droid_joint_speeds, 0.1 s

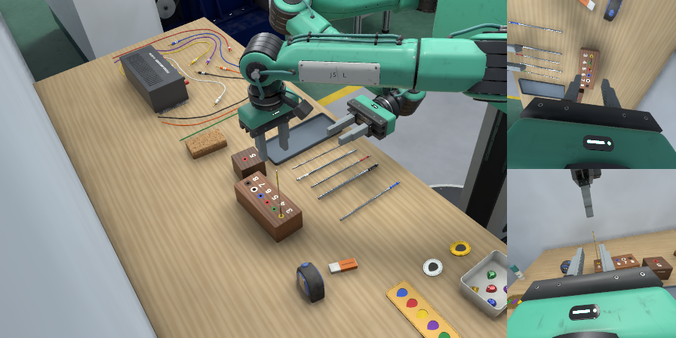R joints 95 17 -114 128 -3 -107 112, 559 -5 221, 100 7 -1, 7 -100 0, 30. L joints 113 2 -112 52 120 -89 139, 724 3 272, 0 1 -100, 100 8 0, 40. Torso joints 620. Camera 1028 632 907, -27 -66 -70, -87 47 -11

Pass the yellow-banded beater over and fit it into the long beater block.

done
